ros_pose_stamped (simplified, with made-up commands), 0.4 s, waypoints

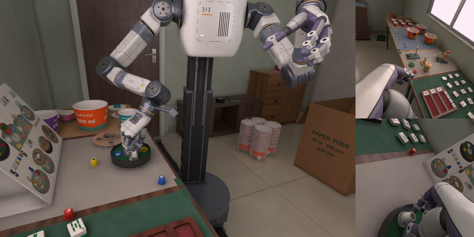R 425 -350 823, -13 -11 -98, 65 -76 0, 7, tips 15 31 124, 16 61 125, 6 45 66, -10 42 59, -22 40 54. L 624 17 1184, 11 -73 -67, -98 -19 5, 96, tips 15 12 123, 21 -106 124, 4 -106 125, -13 -107 122, -28 -104 102. Base. Camera 1078 -285 1200, -92 13 -36, 13 99 3
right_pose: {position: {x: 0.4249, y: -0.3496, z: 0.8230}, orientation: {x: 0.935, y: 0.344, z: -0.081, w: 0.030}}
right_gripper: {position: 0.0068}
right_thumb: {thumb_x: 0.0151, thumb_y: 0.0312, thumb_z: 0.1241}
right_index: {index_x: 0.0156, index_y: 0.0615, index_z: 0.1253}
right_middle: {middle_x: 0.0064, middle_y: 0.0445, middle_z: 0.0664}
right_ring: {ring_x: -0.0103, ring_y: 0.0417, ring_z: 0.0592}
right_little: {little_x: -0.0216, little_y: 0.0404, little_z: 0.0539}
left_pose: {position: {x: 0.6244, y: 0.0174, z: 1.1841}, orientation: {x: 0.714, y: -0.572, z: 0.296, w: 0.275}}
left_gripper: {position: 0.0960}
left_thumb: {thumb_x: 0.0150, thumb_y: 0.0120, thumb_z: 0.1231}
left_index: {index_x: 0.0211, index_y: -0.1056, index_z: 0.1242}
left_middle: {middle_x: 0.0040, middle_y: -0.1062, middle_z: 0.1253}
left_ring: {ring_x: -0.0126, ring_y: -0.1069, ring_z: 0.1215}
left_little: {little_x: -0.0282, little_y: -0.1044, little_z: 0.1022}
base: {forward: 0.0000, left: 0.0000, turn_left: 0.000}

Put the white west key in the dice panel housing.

right_pose: {position: {x: 0.4229, y: -0.3521, z: 0.8183}, orientation: {x: 0.935, y: 0.344, z: -0.083, w: 0.029}}
right_gripper: {position: 0.0000}
right_thumb: {thumb_x: 0.0161, thumb_y: 0.0369, thumb_z: 0.1231}
right_index: {index_x: 0.0163, index_y: 0.0559, index_z: 0.1236}
right_middle: {middle_x: 0.0064, middle_y: 0.0446, middle_z: 0.0663}
right_ring: {ring_x: -0.0096, ring_y: 0.0411, ring_z: 0.0598}
right_little: {little_x: -0.0212, little_y: 0.0403, little_z: 0.0539}
left_pose: {position: {x: 0.6246, y: 0.0174, z: 1.1838}, orientation: {x: 0.714, y: -0.572, z: 0.295, w: 0.275}}
base: {forward: 0.0002, left: 0.0000, turn_left: 0.000}
